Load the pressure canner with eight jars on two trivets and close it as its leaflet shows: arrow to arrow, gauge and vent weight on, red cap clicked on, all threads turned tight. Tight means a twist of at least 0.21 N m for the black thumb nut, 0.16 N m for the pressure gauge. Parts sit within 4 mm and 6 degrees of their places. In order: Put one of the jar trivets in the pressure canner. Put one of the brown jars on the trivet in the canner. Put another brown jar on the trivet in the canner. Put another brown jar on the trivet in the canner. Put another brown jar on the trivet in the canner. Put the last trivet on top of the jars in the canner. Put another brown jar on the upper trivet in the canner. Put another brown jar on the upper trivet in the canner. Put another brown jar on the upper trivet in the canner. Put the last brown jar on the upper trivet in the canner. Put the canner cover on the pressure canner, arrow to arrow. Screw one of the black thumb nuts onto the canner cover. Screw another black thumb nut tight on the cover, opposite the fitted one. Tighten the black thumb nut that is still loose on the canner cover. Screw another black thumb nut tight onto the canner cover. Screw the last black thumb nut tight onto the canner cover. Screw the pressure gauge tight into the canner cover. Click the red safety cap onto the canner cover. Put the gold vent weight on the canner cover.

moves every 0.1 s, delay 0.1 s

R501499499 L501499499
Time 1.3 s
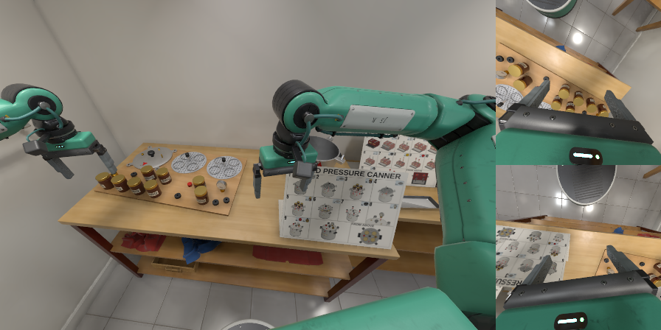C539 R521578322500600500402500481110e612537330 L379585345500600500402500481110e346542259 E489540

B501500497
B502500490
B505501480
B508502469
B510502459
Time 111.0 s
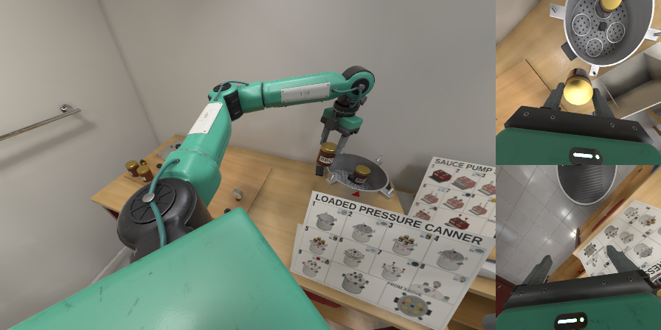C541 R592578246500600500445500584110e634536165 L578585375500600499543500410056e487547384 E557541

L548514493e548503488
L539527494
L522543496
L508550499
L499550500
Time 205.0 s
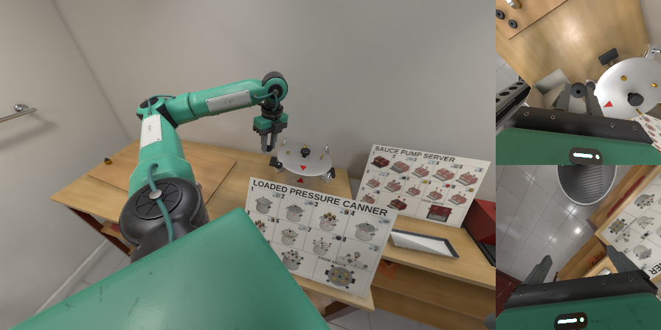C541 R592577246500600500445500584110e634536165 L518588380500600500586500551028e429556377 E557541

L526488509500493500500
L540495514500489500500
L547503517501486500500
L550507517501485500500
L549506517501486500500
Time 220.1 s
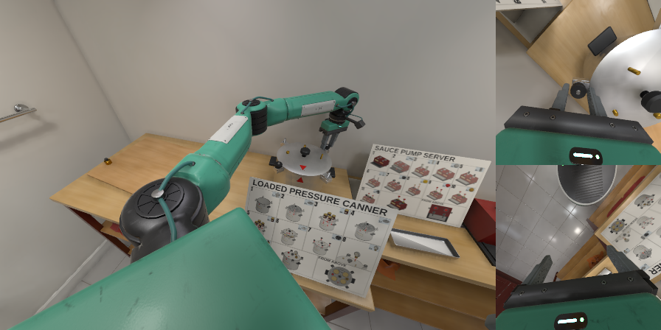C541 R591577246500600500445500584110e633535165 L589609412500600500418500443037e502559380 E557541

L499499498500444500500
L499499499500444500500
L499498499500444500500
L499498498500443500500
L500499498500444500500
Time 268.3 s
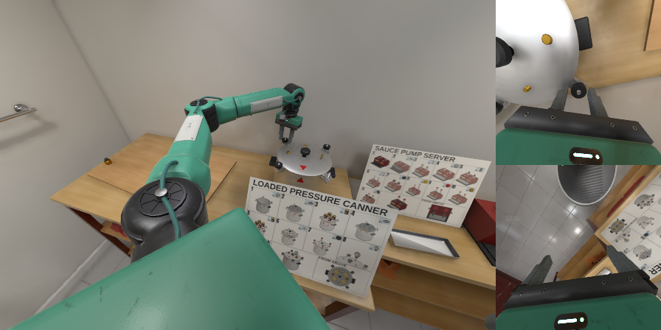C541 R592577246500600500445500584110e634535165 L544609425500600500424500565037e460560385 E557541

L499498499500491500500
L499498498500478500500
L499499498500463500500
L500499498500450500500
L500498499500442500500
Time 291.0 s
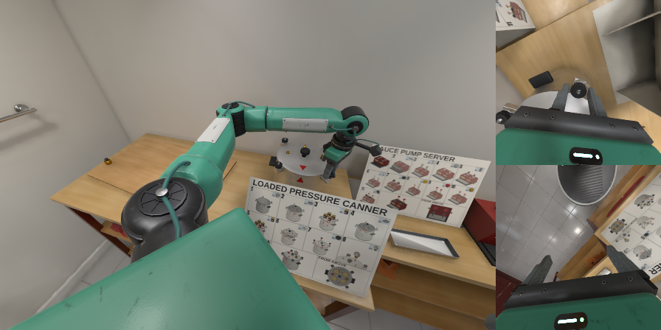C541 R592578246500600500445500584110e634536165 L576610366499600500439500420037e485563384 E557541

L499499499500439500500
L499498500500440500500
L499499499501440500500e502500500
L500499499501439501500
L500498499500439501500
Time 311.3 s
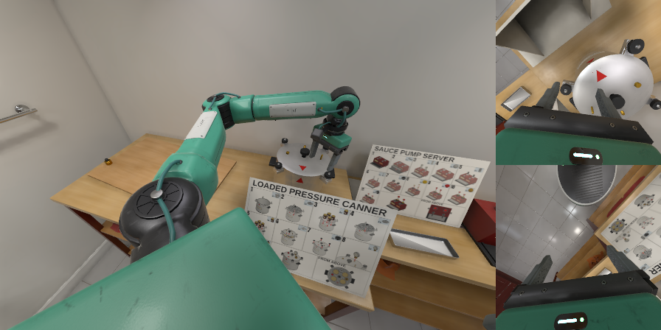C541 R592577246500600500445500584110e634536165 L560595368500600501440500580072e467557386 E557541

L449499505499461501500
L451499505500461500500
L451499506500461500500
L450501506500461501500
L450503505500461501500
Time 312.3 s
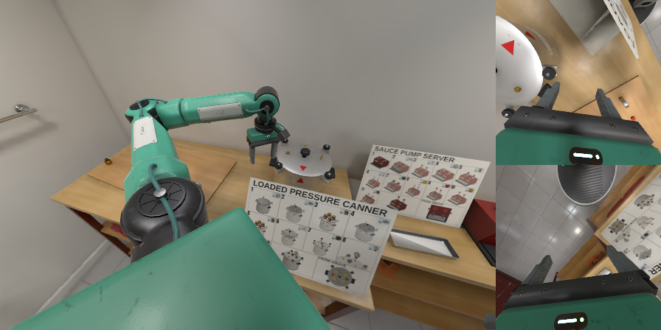C541 R592577246500600500445500584110e634536165 L508599375500600500413500451072e413557369 E557541

L454513505500461500500e459501469
L454515505500461500500e461499466
L454517505500461501500e465498466
L455519505500462501500e467496465
L456520505500462500500e470496464
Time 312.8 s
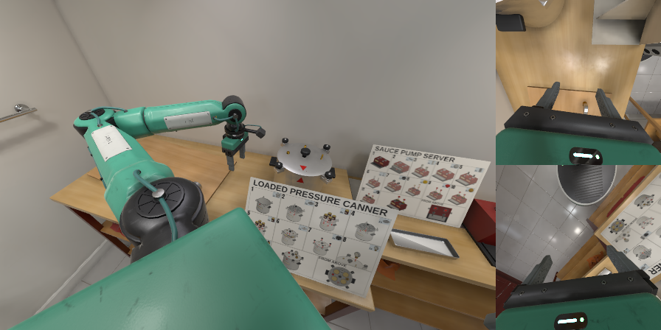C541 R592577246500600500445500584110e634536165 L481609379500600500474500403072e393556350 E557541

L456521504500461500500e473496464
L456522504500461500500e478496466
L457523505500461500500e481498468
L458523505500462500500e482499469
L458524505500462501500e486500473
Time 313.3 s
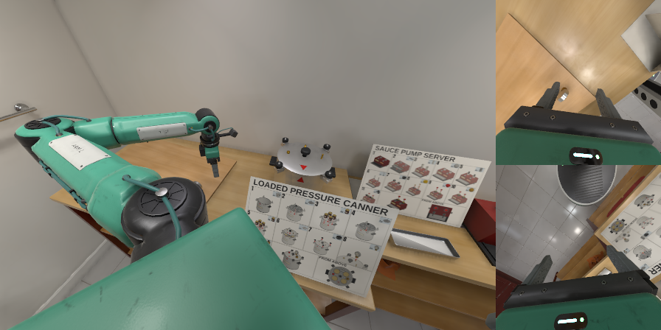C541 R592576247500600500445500584110e634535165 L460619381500600499538499407072e381554331 E557541

L458524504500461501500e488497475
L461523504501463500500e491500478
L465520504501467500500e491502479
L473518503501474500500
L485514501500482500500
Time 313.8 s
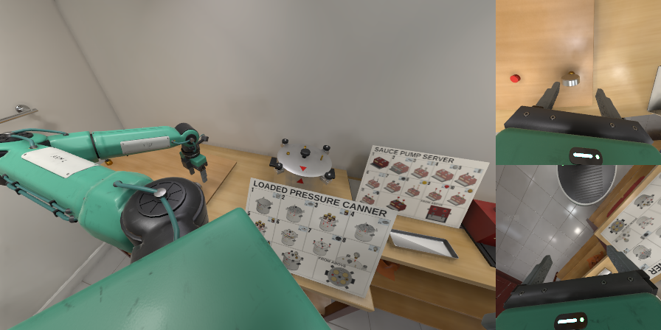C541 R592577247500600500445500584110e634536165 L440633384500600500587500450072e376554320 E557541

L495508500500490500500
hold
hold
hold
L500499498
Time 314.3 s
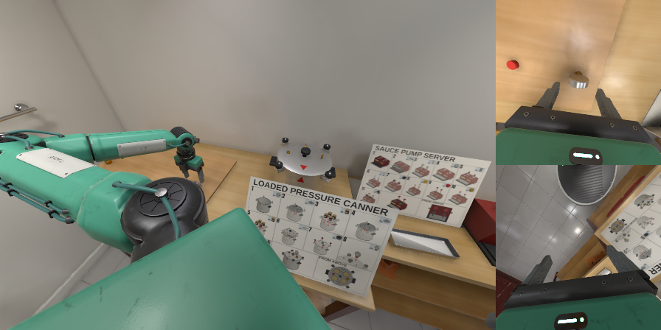C541 R592576247500600500445500584110e634536165 L438636384500600500592500462072e376554320 E557541

hold
hold
L501499499
L501499498
hold
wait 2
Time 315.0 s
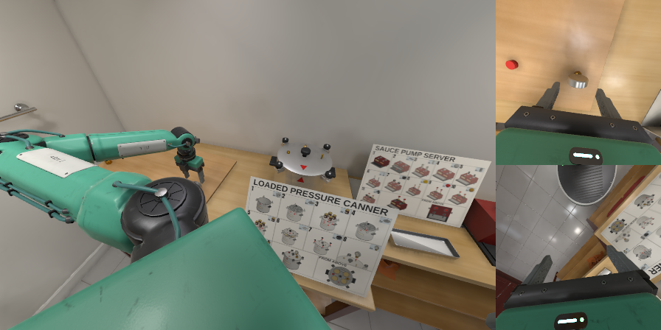C541 R592576247500600500445500584110e634536165 L438636384500600500592500461072e376554320 E557541

L500503499
L499508499
L499513499e502504505
L499518499e503506507
L500521499e503504508
L499521498e503504507
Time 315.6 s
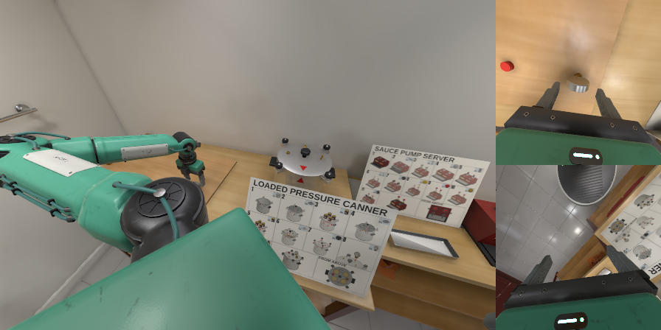C541 R592578247500600500445500584110e635536165 L438644384500600500592500461072e377557322 E557541

L499515498e502504505
L499509499e501503503
L500504499
hold
hold
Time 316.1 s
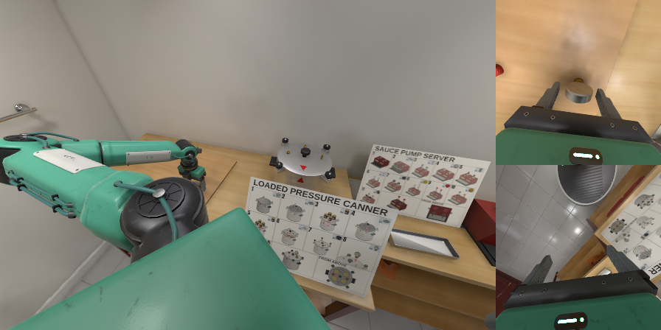C541 R592577247500600500445500584110e634536165 L438650384500600500592500461072e377557324 E557541

L499499499500499500460
L499499499500499500460
L500499498500500500460
L500499498500500500460
L500499499500500500490
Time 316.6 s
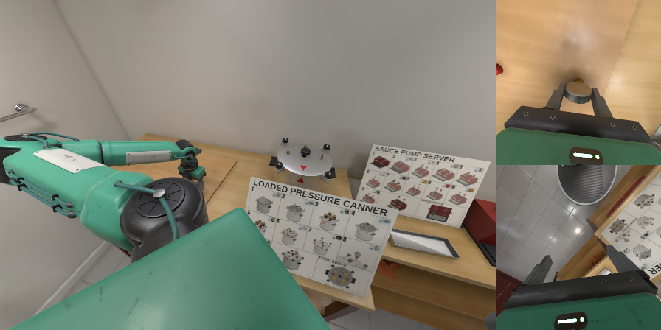C541 R592577247500600500445500584110e634536165 L437650384500600500592500462051e377557324 E557541

L500499499500500500490
L500499499500500500490
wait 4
L500493499
L500485499
L503473499e498498494
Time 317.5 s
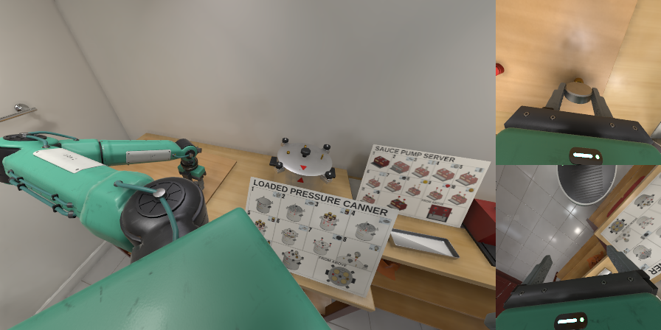C541 R592577247500600500445500584110e634536165 L438646384500600500593500462051e377556323 E557541

L510464500e500498498
L525463503e505497512
L539467506500499500500e512499527
Re500500500 L547469508e517503536
L548470508500499500500e520503537
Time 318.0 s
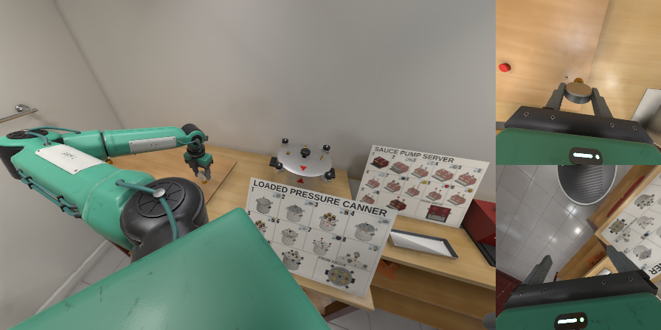C541 R592578247500600500445500584110e634536165 L452630387500600500593500463051e381557331 E557541

L548469507500499500500e523504538
L547469506e525504539
L547469507500499500500e529504541
L547469508
L547470507500499500500
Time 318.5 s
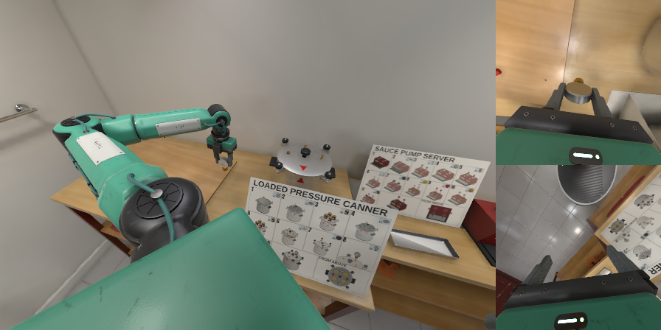C541 R592577246500600500445500584110e634536165 L478614391500600500594500465051e394558351 E557541

L547469507501498500500
L547469507
L547469507500499500500
L547470507
L547470507500499500500
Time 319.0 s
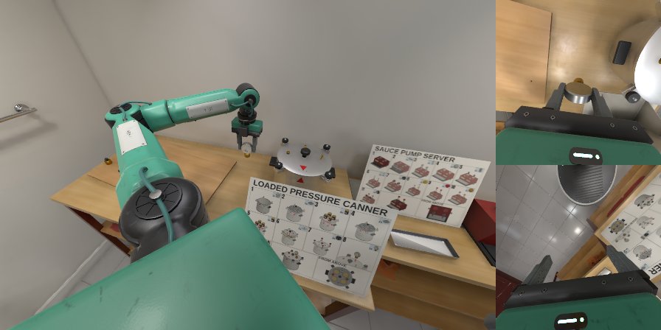C541 R592577246500600500445500584110e634536165 L503598396499600500594501467051e415557370 E557541

L549472507
L551476507501499499500
L552483508501499499500e553492520
L554489508
L555494508501498500500
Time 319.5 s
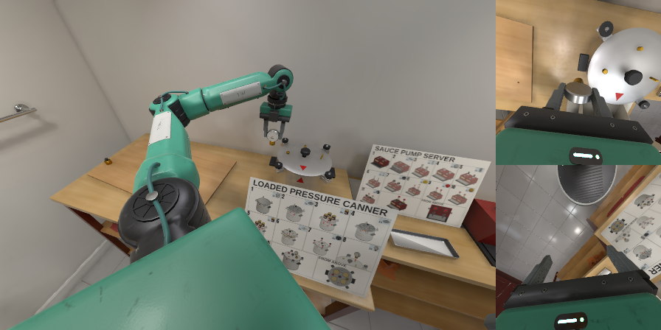C541 R592577246500600500445500584110e634535165 L530588401500600500595500469051e442554382 E557541

L555499508
L555501509500499499500
L554503509500499499500
L546510507e548499502
L536516505501499500500e537500500
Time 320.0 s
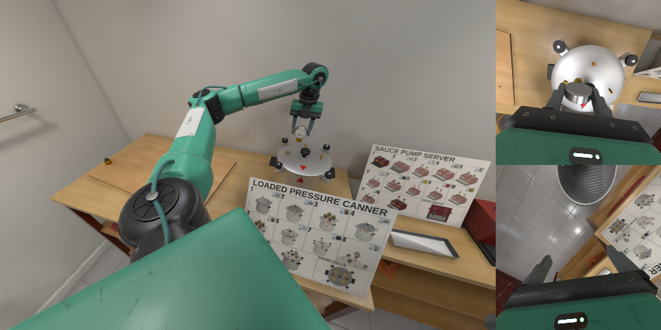C541 R592577246500600500445500584110e634535165 L558590406499600499596500471051e469553386 E557541

L519517503
L506515501
L499509500
hold
hold
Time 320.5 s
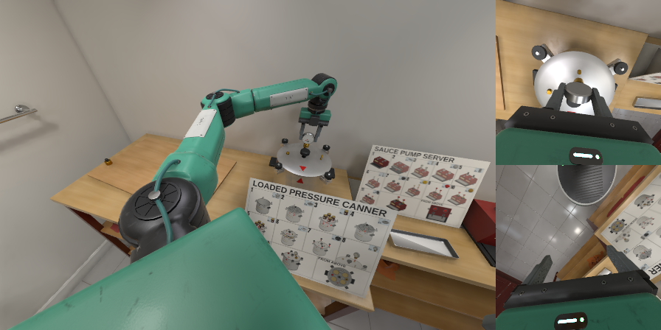C541 R592578246500600500445500584110e634536164 L564597407500600500596500471051e474555386 E557541

hold
hold
hold
L498498499
hold
hold
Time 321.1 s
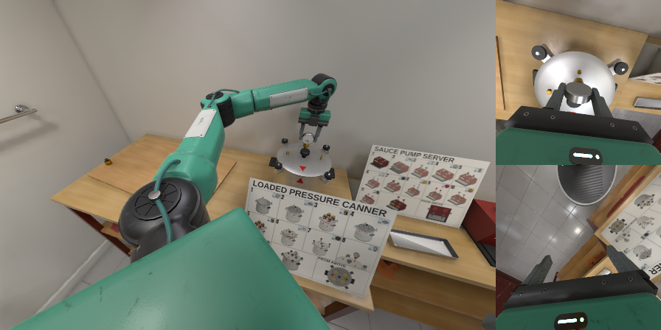C541 R592578246500600500445500584110e634536165 L563597407499600500596501471051e474555386 E557541

hold
L501500504
L502501508501500500500
L502503510
L502504509501499500500
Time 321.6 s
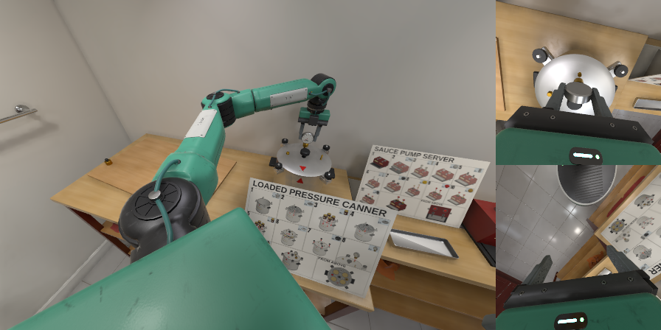C541 R592578246500600500445500584110e634536165 L564597410499600500596501471051e475555386 E557541

L501506505
L500505501
L500503499
hold
hold
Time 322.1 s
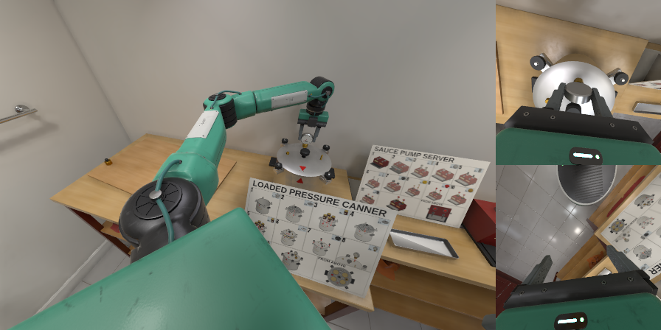C541 R592578246500600500445500584110e634536165 L564600412499600501596501472051e476556386 E557541

hold
L499500498
L499502498501503500500
L499502499500515500500
L499500499500529500500
L499500499500542500500
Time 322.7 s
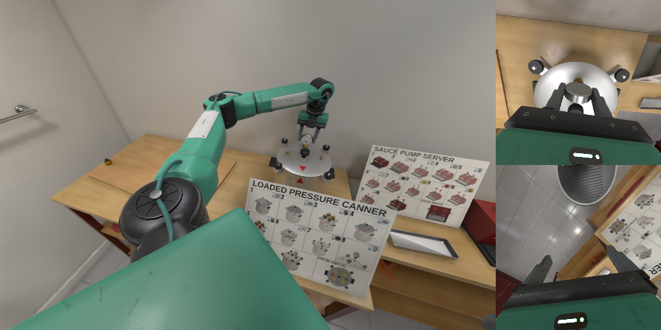C541 R592578246500600500445500584110e634536165 L565601412500600501588501453051e476556386 E557541

L499500499500552500500
L499500499500556500500
L499500499500557501500
L499500499500557501500e503498499
L499500499500557501500
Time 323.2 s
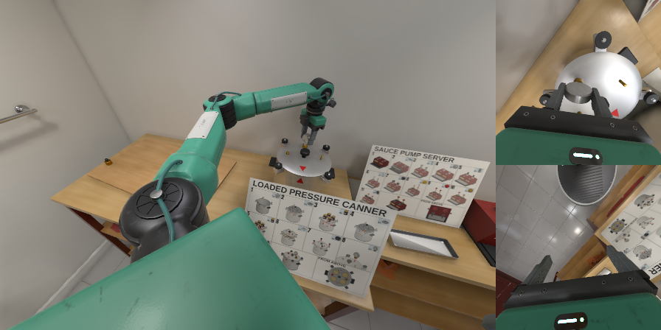C541 R592577246500600500445500584110e634536165 L565601412500600501508501400051e476556386 E557541

L498500499500557501500
L498500498500557501500
L498500498501557501500
L498500498501557501500
L498500498501557501500e505497500
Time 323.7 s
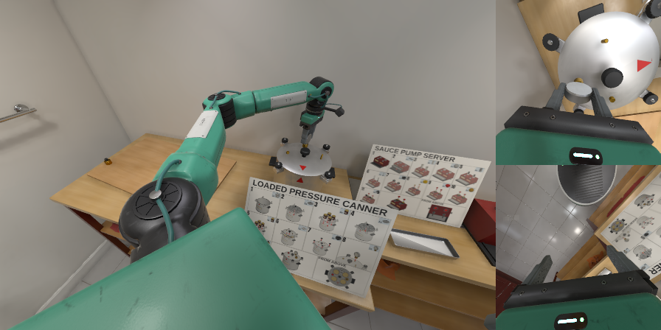C541 R591577246500600500445500584110e633535164 L564600412500600501412501452051e475556385 E557541

L498500498501557501500
L498500498501557501500
L498500498501554501500
L498500498501540501500
L498500498501524501500
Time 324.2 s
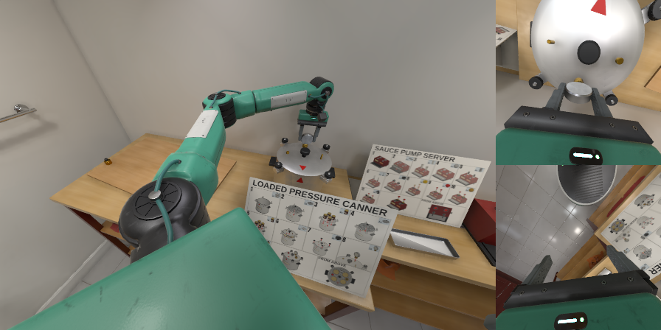C541 R591577246500600500445500584110e633535165 L564600412500600501407500537051e475555385 E557541

L498500498500511501500
hold
hold
L498500498500500501513
hold
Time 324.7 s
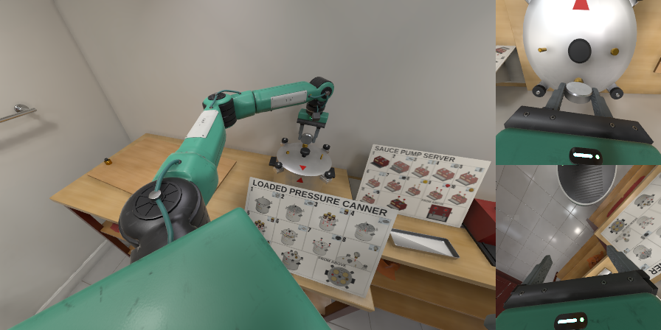C541 R591577246500600500445500584110e633535165 L564601412500600501410500543061e475555386 E557541

hold
hold
L500499499500497500500
L500499499501485500500
L499499499501471500500
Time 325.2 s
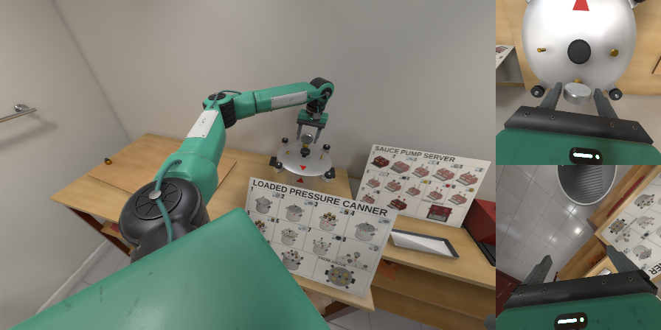C541 R592577246500600500445500584110e634535165 L564601412499600501406499535064e475556386 E557541

L499498499500457500500
L499498499500446499500e503499500
L500498498500442499500
L500498498500441499500
L500499499500441500500
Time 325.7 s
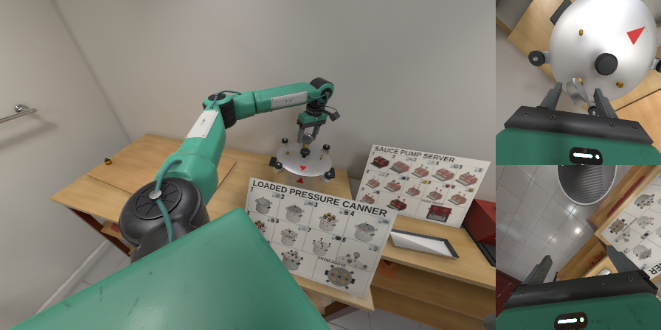C541 R592577246500600500445500584110e634536165 L564601412500600501417500444064e475556386 E557541

L499499499500441500500
Re500501500 L499499498500441500500e502498500
L499498498501442499500
L500497499501441499500
L500498499500441499500
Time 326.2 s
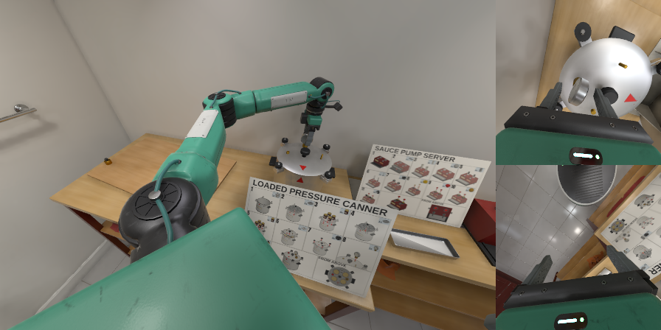C541 R592577246500600500445500584110e634535165 L564600412500600501510501400064e475555386 E557541

L500499499500441500500
L499499499500441500500
L499499499500441500500
L499498498500441500500e504499500
Re501503501 L500498498500441500500
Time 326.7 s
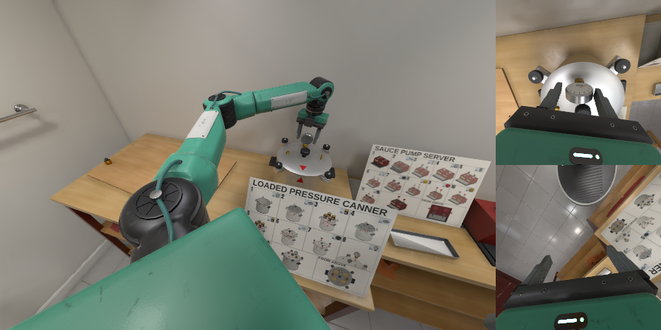C541 R592577246500600500445500584110e634535165 L564601412499600501593501462064e476556386 E557541

L500499498501441499500e504497500
L499500499501441500500
L499497499500441499500
L499498499500441499500
L499499499500443500500
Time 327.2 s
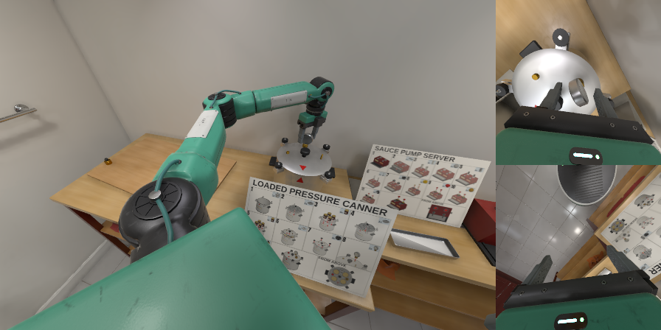C541 R592577246500600500445500584110e634536165 L564600412500600501577499564064e475556386 E557541

L500499499500458500500
L500498498500475500482
L500498498500489500500
hold
hold
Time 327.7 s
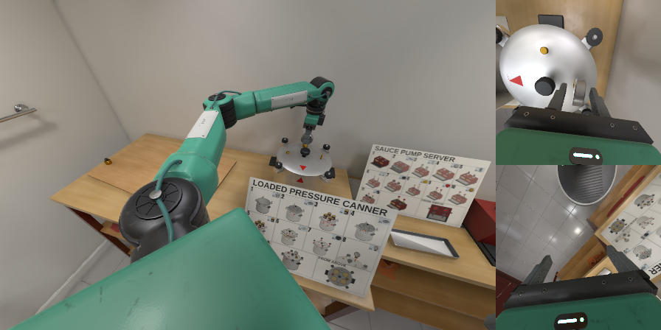C541 R592577246500600500445500584110e634536165 L564600412499600501543499590046e476556386 E557541

L499499499500503500500
L499499499500514500500
L499499499500529500500
L499499498500544500500
L500499498500554500500e504498500
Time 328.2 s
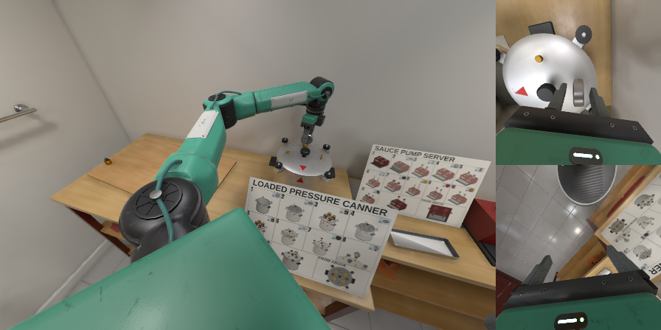C541 R592577246500600500445500584110e634536165 L564601412500600501580500560046e476556386 E557541

L500499499500558500500
L500499499500559500500
L499499498500559500500
L499499498501559500500
L499499498501559500500
